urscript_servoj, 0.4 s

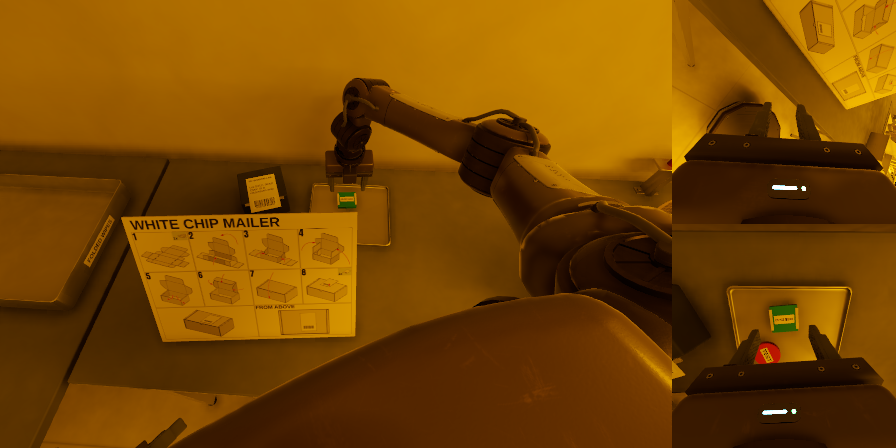R joints 58 36 -64 51 -71 -27 -59, 596 -326 80, 11 -6 -99, -45 -90 0, 70. L joints 43 88 -118 127 14 -7 -83, 259 208 88, 42 -52 -74, 0 -82 57, 35. Torso joints 849. Base. Camera 117 -33 748, 49 -26 -83, -47 -88 0
servoj([1.0127, 0.6238, -1.1246, 0.8969, -1.2371, -0.4676, -1.0305]) # right
rq_move(93) # right
servoj([0.7438, 1.5360, -2.0664, 2.2167, 0.2419, -0.1165, -1.4434]) # left
rq_move(174) # left
set_torso([0.849])
set_base([0.000, 0.000, 0.0000])

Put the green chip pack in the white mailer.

servoj([0.9910, 0.5073, -1.1731, 0.6617, -1.0910, -0.4195, -1.1615]) # right
rq_move(100) # right
servoj([0.7435, 1.5364, -2.0669, 2.2172, 0.2429, -0.1164, -1.4447]) # left
set_base([0.000, 0.000, 0.0002])
